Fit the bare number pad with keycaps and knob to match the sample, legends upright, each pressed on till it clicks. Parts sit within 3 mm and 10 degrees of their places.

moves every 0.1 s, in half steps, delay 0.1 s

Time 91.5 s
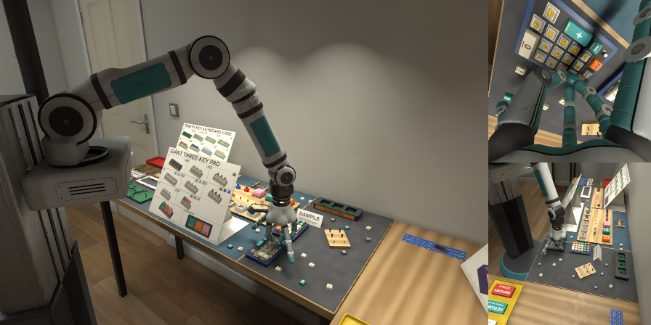C520 R527648464500600500587500550012t500485647i610464632m509512647r492511646l389464631e476498448

R499504498
R499502498
hold
hold
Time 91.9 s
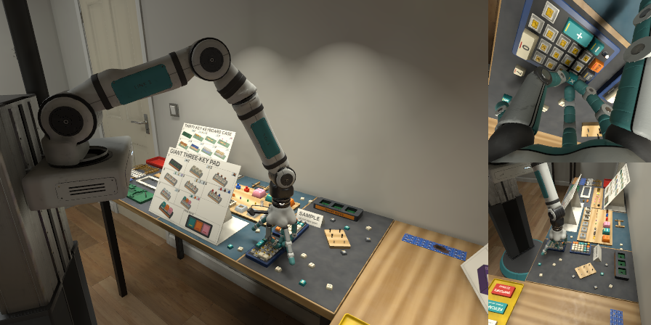C520 R527649464500600500587500550012t500485647i610464632m509512647r492511646l389464631e476499448

Rm499499499
Rt500501500
Rt500499500m500501500
Rm501501500r499501500
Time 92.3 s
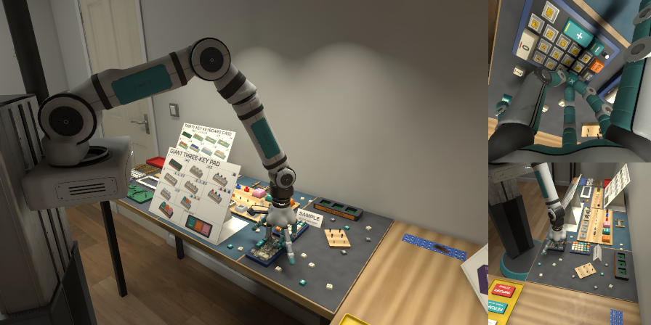C520 R527649464500600500587500550013t500485647i610464632m508512647r492511646l389464631e476499448

Rt500498500
Rt500498500m501501500r499502500
Rt500496500m502503500r498503500
Rt500492500i501500499m505506500r496506500l499500499
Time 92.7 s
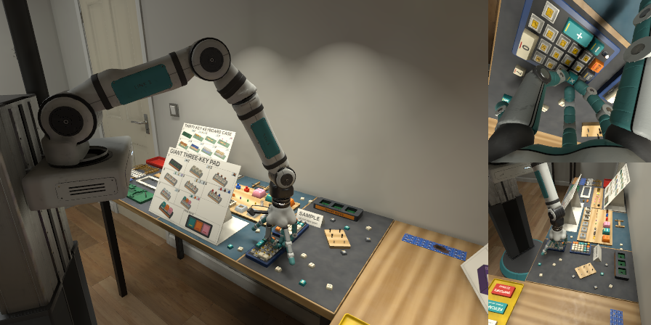C520 R527649464500600500587500550016t500483647i610464632m509513647r491513646l389464631e476499448

Rt500492500i502499498m504505500r497505501
hold
Rt500499500i502499498r499502501l498499498
R499488498t500502500i502500498l497499497
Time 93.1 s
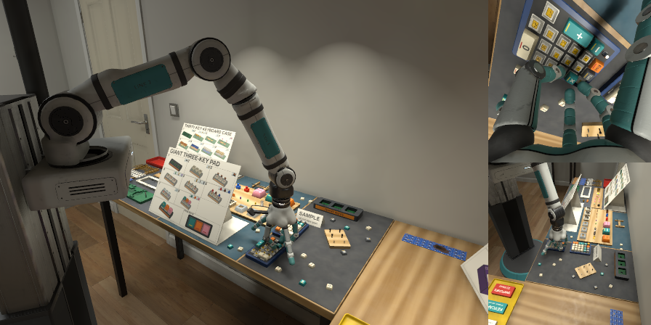C520 R527649464500600500587500550028t500476647i611464631m513517647r488517646l390464632e476499448

R498478496
R498482496i501500499
R499492498
hold
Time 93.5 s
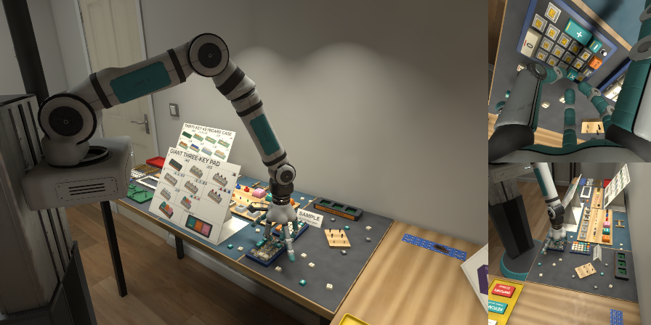C520 R527646464500600500587500550028t500478647i613464629m513518647r488518647l389464631e475497448

hold
R507492505505500493500t500498500m501501500r498501500
R515488512509500486500t500495500m503504500r496504500
R520488517512500480500t500491500m505507500r495507500
R523494517513500477500t500490500m506509500r494509500
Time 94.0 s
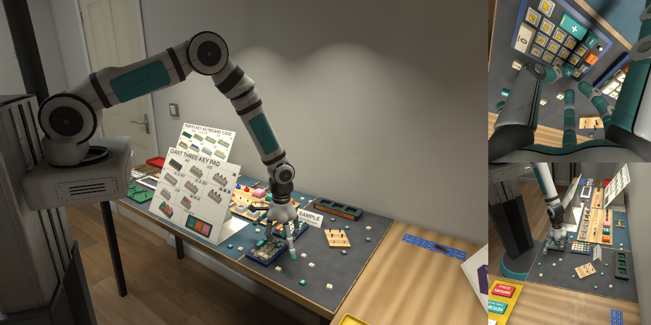C520 R530645466506600504586492550033t500475647i613464629m514520647r486519646l389464631e475495448

R517500511510500484500t500492500m505507500r495507500
R510506506504500491500
R503512501
R499514498
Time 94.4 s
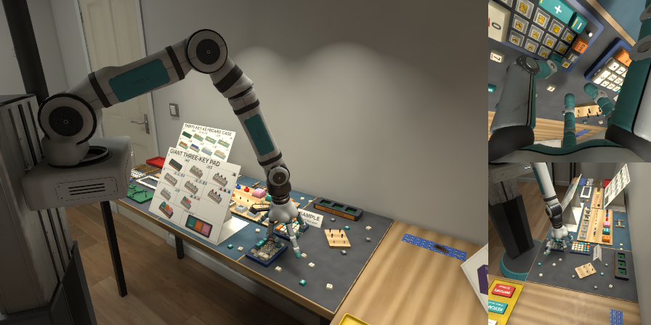C520 R533646469517598510585481549051t500466647i613464629m520527647r480527646l389464631e475496448

R493514495
R489516492
R487520493
R487524493t500494503
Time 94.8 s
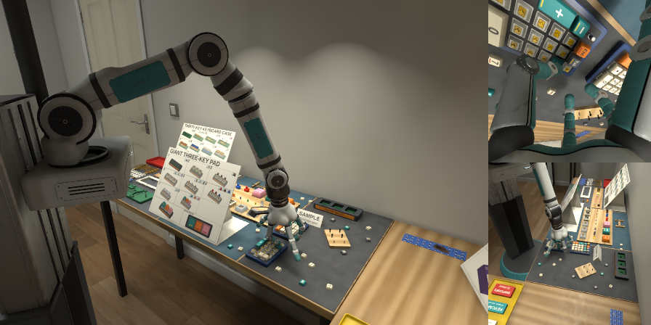C520 R532648468517598509585481549048t500472643i613464629m520528647r480527647l389464631e475497448

R488528495t500491505
R490530494t500487507
R491534496t500482508
R492536497t500477510
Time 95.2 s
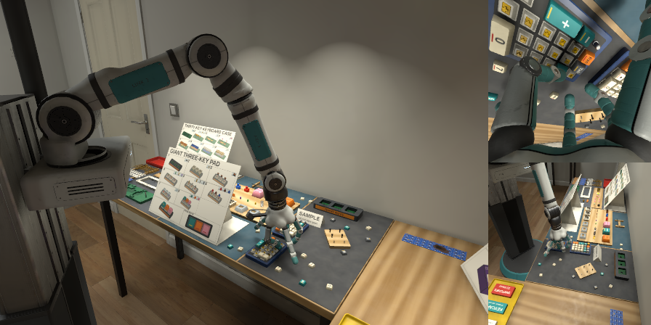C520 R530649467516598509585481549042t500480639i613464629m520528647r480527647l389464631e476498448

R495536498t500472512
R497530499t500468514
R504518503t500464514
R509504504t500460514
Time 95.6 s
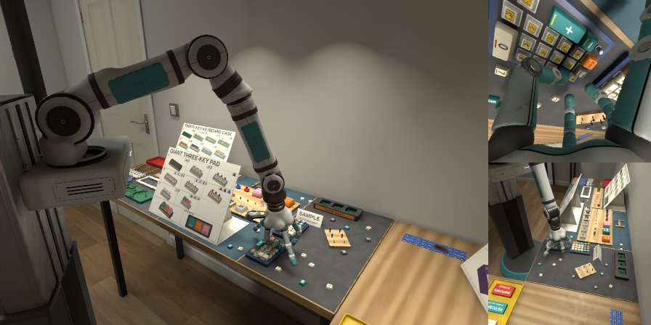C520 R530650467516598509585481549042t500482638i613464629m520528647r480527647l389464631e476498448

R514494506t500460512
R513488507t500463509
R505480502
R498472496t500478503
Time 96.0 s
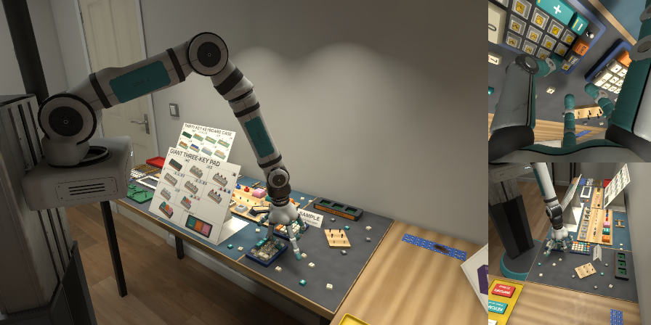C520 R534646469516598509585481549060t500455650i613464629m520528647r480528647l389464631e475495448

R503464492t500504499
R507464487t500522496
R505478488t500524496
R503494494502500499500t500517496
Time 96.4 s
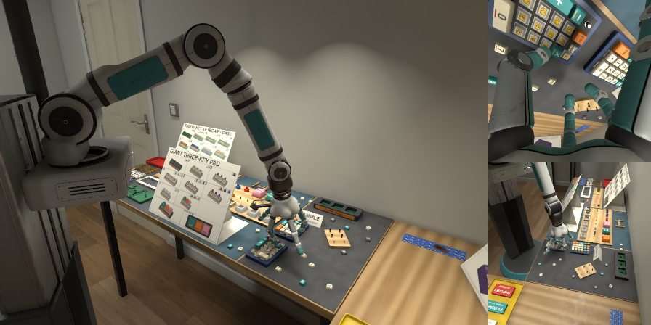C520 R535639467517598510585481549060t500454650i613464629m520528647r480528647l389464631e473491446

R501498497
R499498498
hold
R497500495500498500500
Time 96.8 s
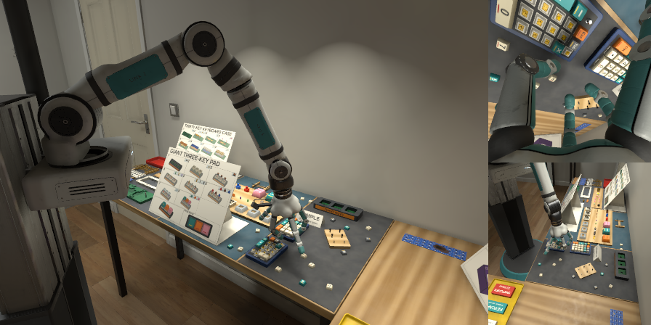C520 R535639467517598510585480549052t500466647i613464629m520528647r480528647l389464631e473490446

R495500487498496501500
R488502468497490506500
R480506449492482511500
R471512423490472515500
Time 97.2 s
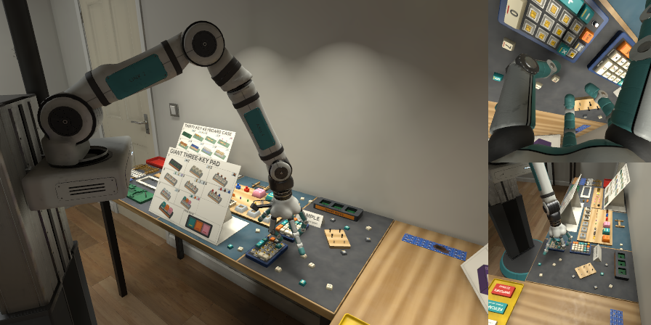C520 R533640463513599509582484554052t500466647i613464629m520528647r480528647l389464631e474490443

R464518406490464515500
R467522416489468513500
R475524439488478511500
R484526465492488506500
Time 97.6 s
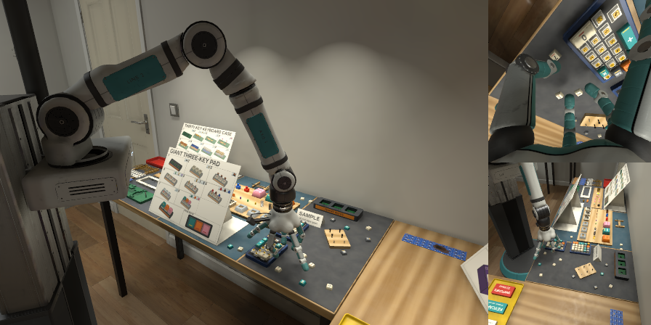C520 R527644445502600503569497573052t500466647i613463629m520528647r480527647l389464631e476493436

R492524484496494502500
R496514493
hold
R499498498500500500500
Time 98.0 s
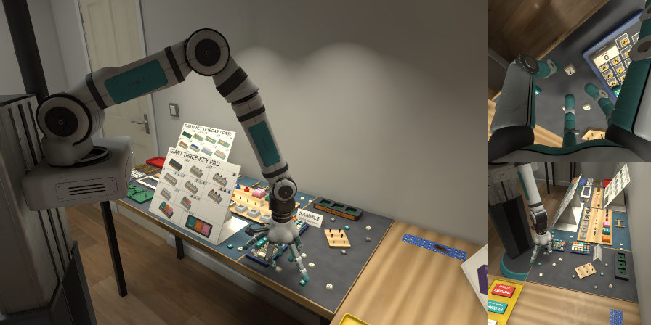C520 R525648441500600500565500576052t500466647i613463629m520528647r480528647l389464631e478495435

hold
R498500501t500502500m499498500r501499500
R494510501t500505500m497495500r503496500
R489520501t500508500m495493500r505493500
R491526500t500510500m493491500r506491500
